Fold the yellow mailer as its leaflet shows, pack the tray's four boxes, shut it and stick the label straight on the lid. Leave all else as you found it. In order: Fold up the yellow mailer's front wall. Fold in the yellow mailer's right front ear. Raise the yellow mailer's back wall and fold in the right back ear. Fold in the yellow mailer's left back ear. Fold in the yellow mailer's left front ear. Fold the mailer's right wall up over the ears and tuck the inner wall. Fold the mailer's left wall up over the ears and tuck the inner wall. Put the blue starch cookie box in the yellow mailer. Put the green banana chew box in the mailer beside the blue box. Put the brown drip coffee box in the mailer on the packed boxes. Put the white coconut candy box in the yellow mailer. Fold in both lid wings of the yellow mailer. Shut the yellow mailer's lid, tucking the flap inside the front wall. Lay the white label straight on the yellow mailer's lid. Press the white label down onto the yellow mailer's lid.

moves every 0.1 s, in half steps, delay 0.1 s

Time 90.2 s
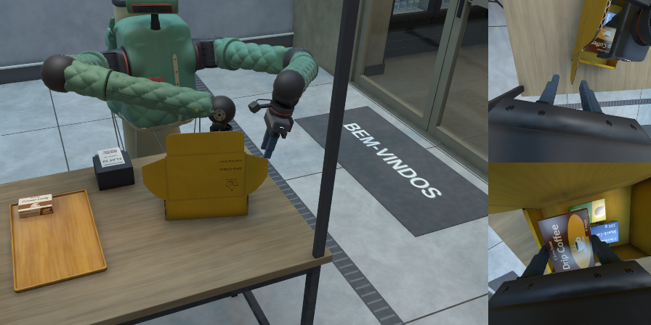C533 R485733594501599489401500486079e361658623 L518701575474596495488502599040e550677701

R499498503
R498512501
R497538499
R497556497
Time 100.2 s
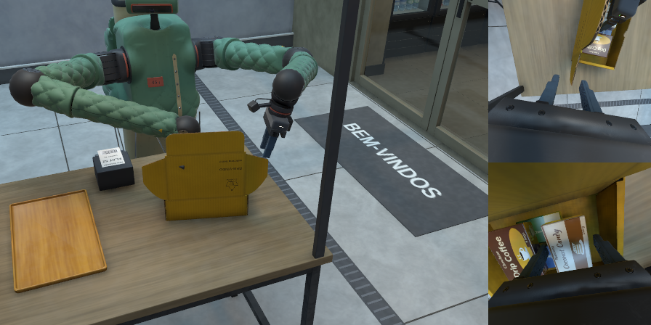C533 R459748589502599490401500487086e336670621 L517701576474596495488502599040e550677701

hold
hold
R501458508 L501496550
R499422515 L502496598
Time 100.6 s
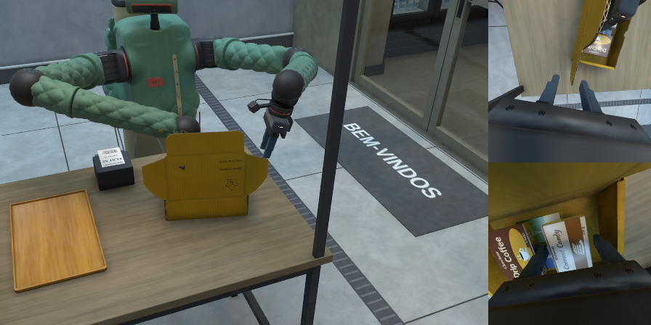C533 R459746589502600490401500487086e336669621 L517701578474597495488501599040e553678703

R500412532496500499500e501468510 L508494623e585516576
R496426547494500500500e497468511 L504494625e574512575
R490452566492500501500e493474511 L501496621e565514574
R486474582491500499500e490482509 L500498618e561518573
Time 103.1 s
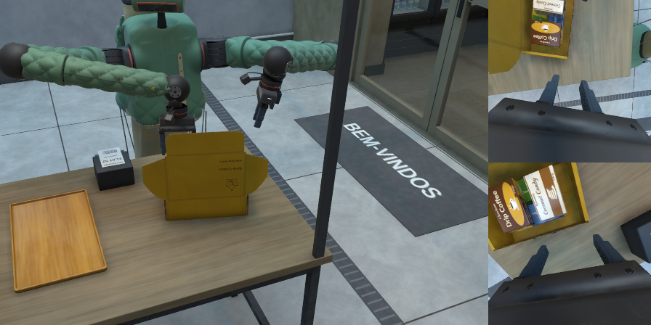C533 R446728617501598480400500498086e321656648 L509700618474596498500502600040e587681721

B497560427
B497563423
B497565421
B496565421
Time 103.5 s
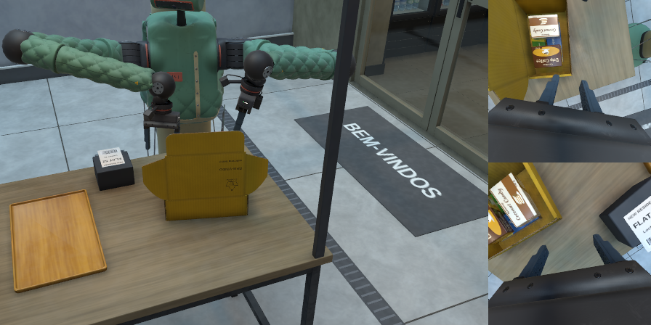C533 R430728623496598480402500519086e315656681 L493700611474596504521502598040e590681694

B496563422
B496558429
B497552437
B497545445
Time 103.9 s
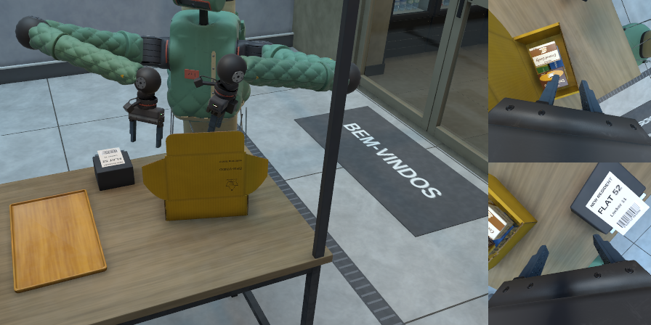C533 R417728633492598481408500540086e315656713 L475700608475596510542502591040e588681669

B497537455
B498527468
B499516480
hold
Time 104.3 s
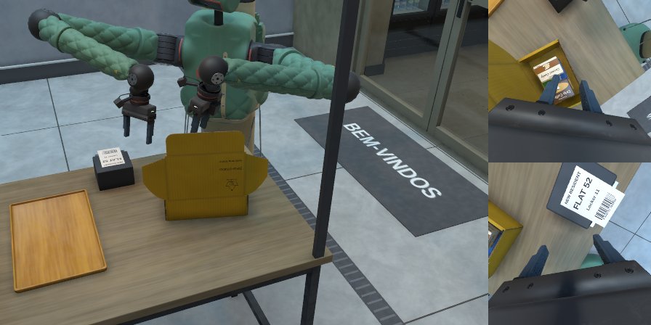C533 R410728639490598482414500551086e318656729 L465700607477596513552502585040e585681656

R497498503
hold
hold
hold
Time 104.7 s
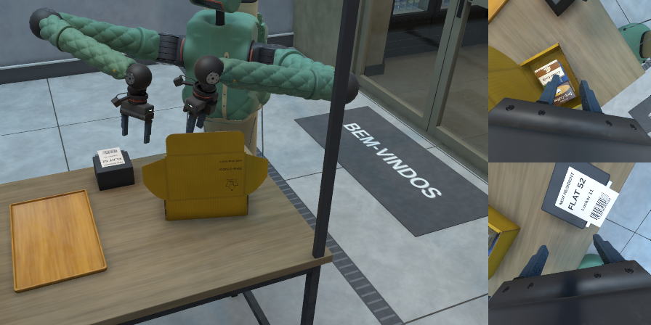C533 R409728640490598483414500551086e318656729 L463700607477596513553502585040e585681656

R519484467500470500460 L514508504500474500500
R536472430501442497460 L525518505502448499500
R547466410501428497460e539524439 L533522506502436499500e541504516
R547466410501426497500e543524438 L531522505502434499500e537500518
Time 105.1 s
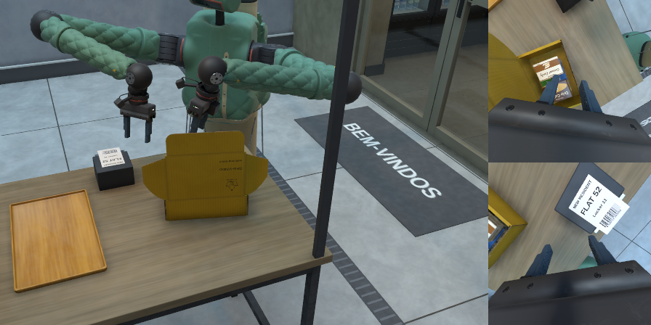C533 R414725630495598481404501526049e323658722 L467703608475596508531501595040e592681659

R544466413499428496500e545528437 L530520507502436499500e533500517
R542466413499428496500e550534434 L528520508501436497500
R542466413499428496500e557534429 L528520508501436497500
R542466413499428498500e565536427 L527522506502436499500
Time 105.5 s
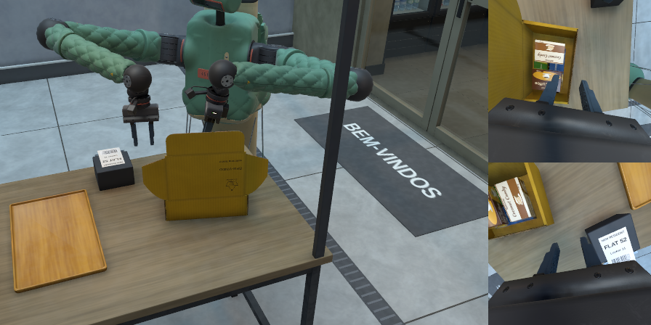C533 R423718611507598483403503474041e332662710 L473708609475597496484500599040e600680664

R542466413499428498500e573536426 L527522506502436499500
R540464414499426496500e581536426 L530522507502434499500
R526458423499428496500e578532435 L528520508502436499500
R512454433499428496500e576530442 L527518506501436497500
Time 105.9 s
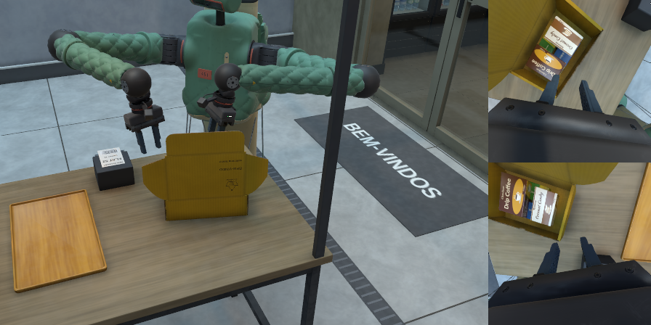C533 R432711593517598490430505429041e347668697 L479714609479597487441499581040e606679667

R496446442496428495500e570526450 L527516504501436497500
R484444449496426493500e570524455 L527514506502434499500
R480450450496430493500e580516454 L528512504502436499500
R487464445494434494500 L532508500502440499500
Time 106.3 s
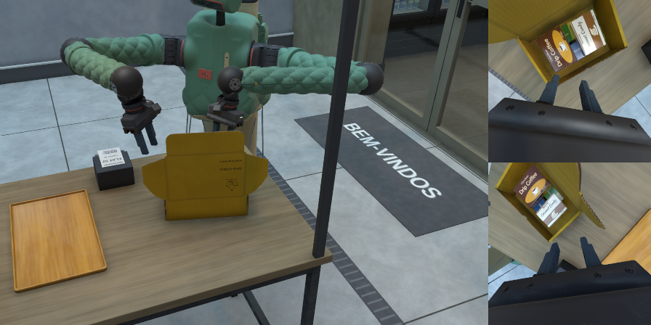C533 R431701580524597500475506403041e360670689 L485718610488597480411498545040e608677670

R498492435489444497500 L543506497502458499500
R506514433487456498500 L556500491
R509514455489472499500 L573488479501512502500
L587472470499536504500
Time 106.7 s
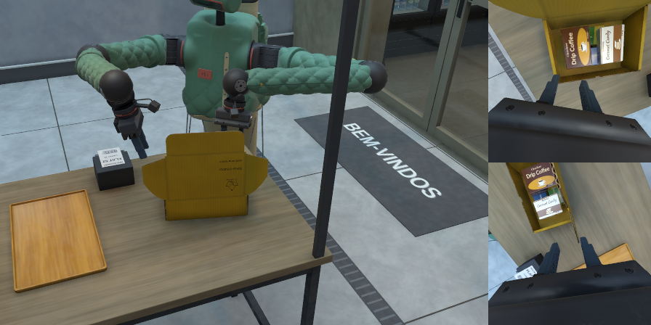C533 R431700566527596503513500401041e375674682 L496719608493598479403498524040e615679674

R497498503 L592458465499548504500e551520536
L587452462499552503500e539514530
L567450460499554503500e519514513
L546452460499556503500e502508499
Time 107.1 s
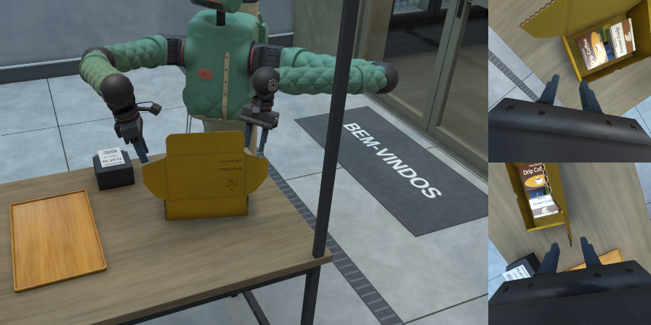C533 R431700566526596502514498401041e374674682 L514711600483597483417495555040e625682681

L521450460498560501500
L507446462498564501500
L496450461498564501500
L496462455496562501500
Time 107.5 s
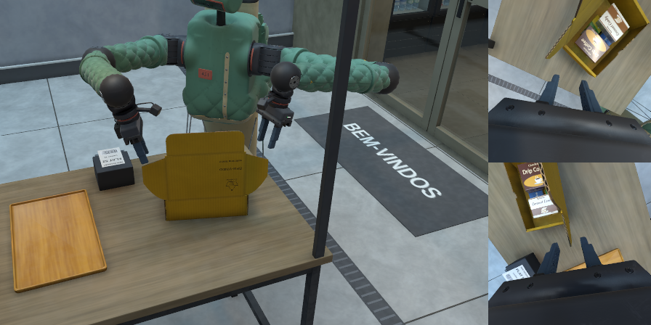C533 R431701565526597502514498401041e374674682 L519701591476597492448494585040e621681678

L498490442491558499500e449500459
L502512434486550496500
L501512456489530497500
hold
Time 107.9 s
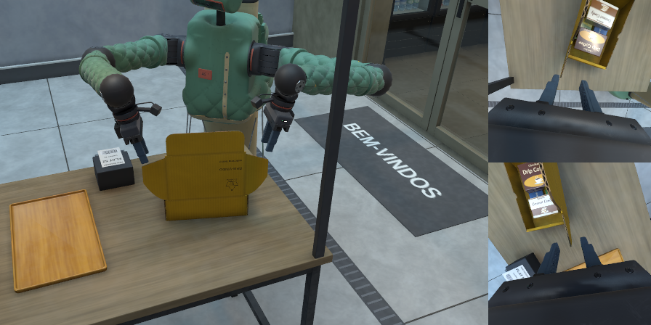C533 R431701565526597502514498401041e375674682 L519701579475597496484500599040e614681673

L499496503
hold
hold
hold
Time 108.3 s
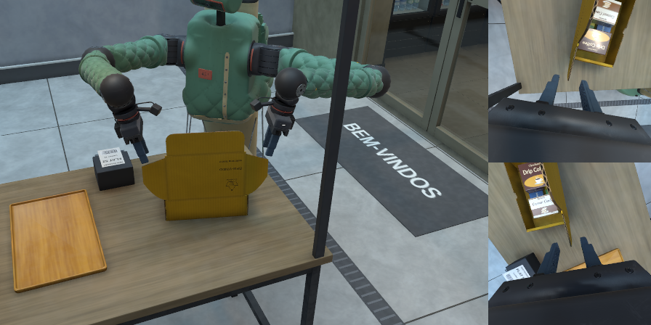C533 R431700566526597502514498401041e374674682 L519701578475597495486502599040e614681673

R497500503 L496498501
R494500502 L494500500
R494500502
hold
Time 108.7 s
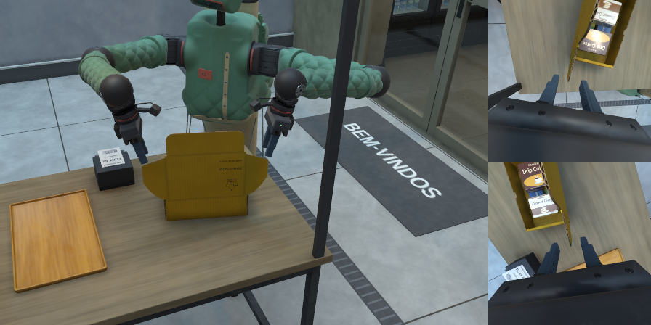C533 R431701565526597502514498401041e374674682 L518701578475597495486502599040e614682672

L499496503
hold
R497498505
R504522511498504501500 L490520507497496499500
R512554519496510499500e477530501 L481554512496490499500
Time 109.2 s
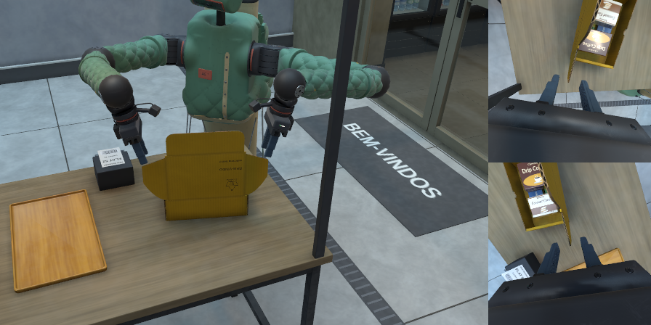C533 R431702565526597502514498401041e372675682 L518702578475597494486502599040e614682672

R516572518496508499500 L475572508496490499500
R518568509 L477570501
R516550503 L485550499
R507522502 L494520500
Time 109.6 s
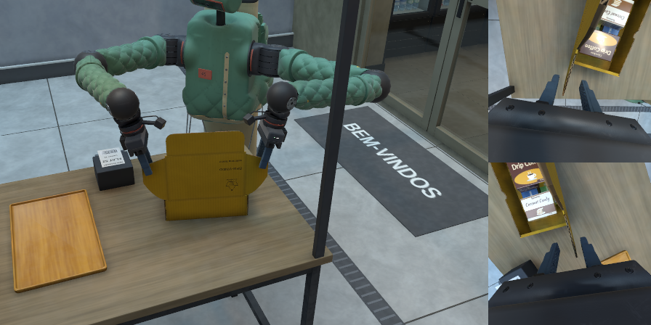C533 R434716568526597499510496401041e367681683 L514716579476597491481504598040e615688672

hold
R497494505500500500460 L500492506498500501460
L499494504
R499498503
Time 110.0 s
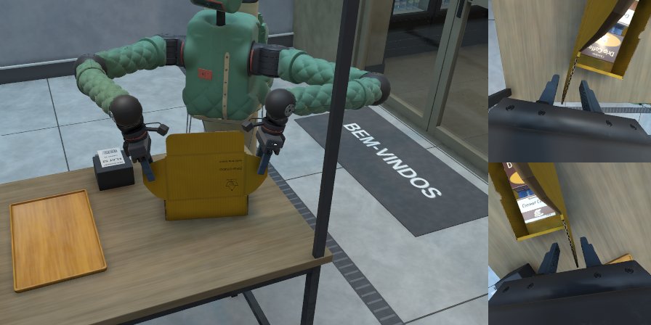C533 R435717568526597499510496401041e367681683 L514717579475596490481505598040e616688672

hold
hold
hold
hold
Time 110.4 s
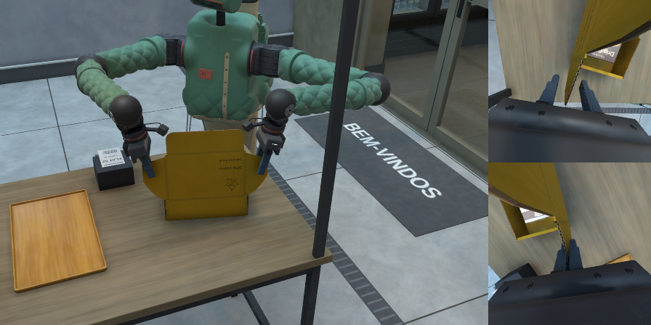C533 R435718568526597499510496401003e367681683 L514718578475596491481505598021e615688672

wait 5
R499496504
L501494502
hold
hold
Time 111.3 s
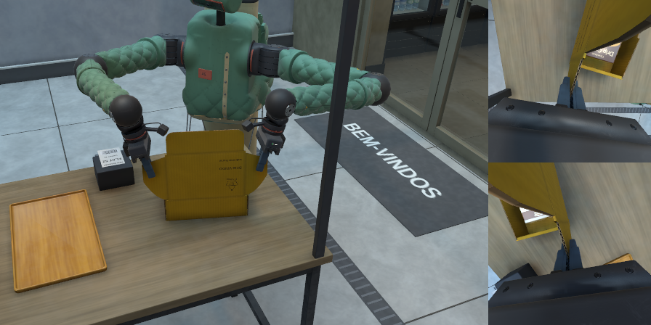C533 R435718568526597499510496401002e367681683 L514718579475596491481504598002e615688672

R499496511502522499500 L497494509502478499500e492494496
R499496517504544499500e491498505 L494494514503456501500e496492499
R501496523502554499500 L489494518503446501500e498492501
R503496522502554499500 L489494518503446501500
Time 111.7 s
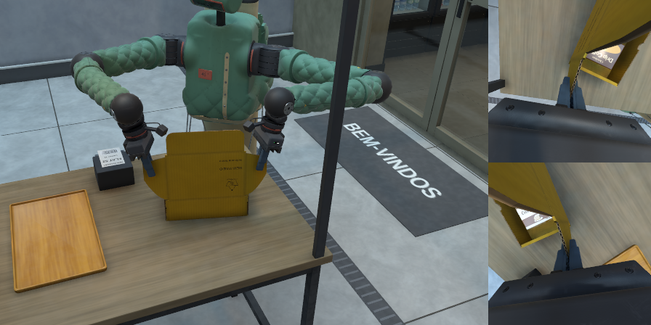C533 R435717570526596493485497401002e362679686 L513718580477596486458503591002e617686674

R507496521502556499500 L487496519503444501500
R508496518502554499500 L485496517500446500500
R508496518502554499500e499488504 L484496516500446500500
R509496520502554499500e503482503 L482496516500446500500
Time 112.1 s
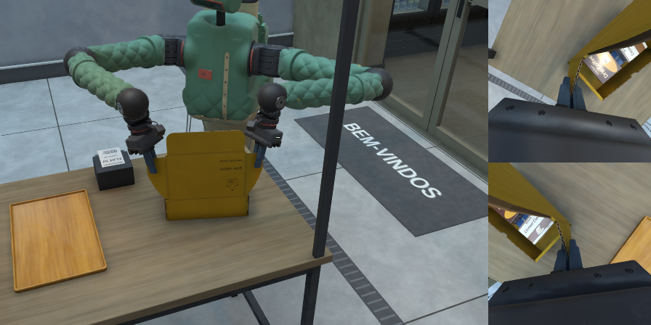C533 R437718574522596485448499415002e356676689 L511718583483596479426502567002e617685674

R510496520500554500500e508482499 L480494515500446500500
R512496517500554500500e513486496 L479494513500448500500
R514496517502554499500e519486494 L478496511500446500500
R515498514502552499500e525484492 L480496510500448500500
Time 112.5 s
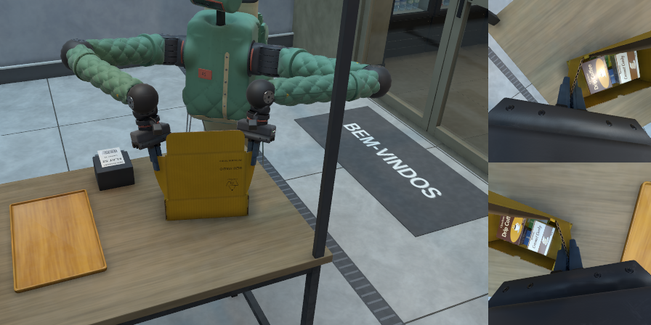C533 R439718577515596477419499442002e355670692 L507718586492596473406501533002e614681673

R517496514500552500500 L480496509500448500500
R516496512497554499500 L477496507498448501500
R517498514495554497500 L477498507494448500500e464490478
R516502516488550495500 L476500512487450500500e467488481
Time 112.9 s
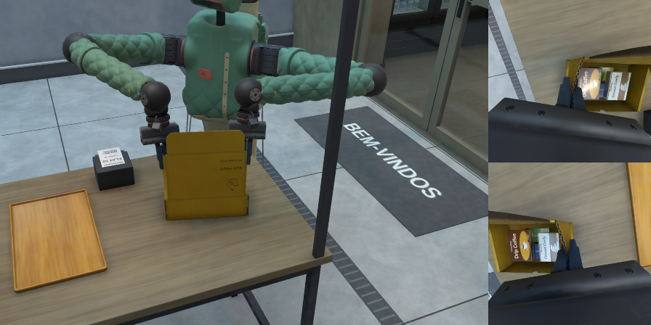C533 R443718579506596472403500477003e358664692 L503718587502596470400500495002e609678670

R510508524477540493500 L479506521475462500500e485494492
R503514530464528493500 L484514528464474499500e500500500
R498522534455514491500 L490522535453488496500
R494528533450504493500e445508530 L493528536449498491500
